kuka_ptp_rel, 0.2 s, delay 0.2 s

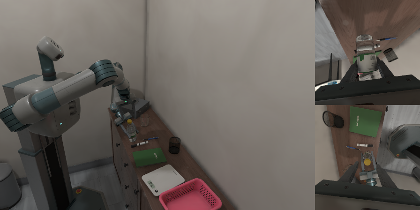R joints 122 -20 -110 99 -68 41 162, 361 305 267, 0 29 -96, -79 -59 -18, 70. L joints 153 90 140 137 125 36 -86, 377 350 83, 75 -37 -55, 56 79 24, 61. Torso joints 775. Camera 867 -807 972, -23 86 -45, 96 28 5

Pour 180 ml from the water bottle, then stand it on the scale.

L: PTP_REL {A1 0.03, A2 0.08, A3 0.03, A4 -0.11, A5 0.00, A6 -0.11, A7 0.00}
L: GRIP(59.8)
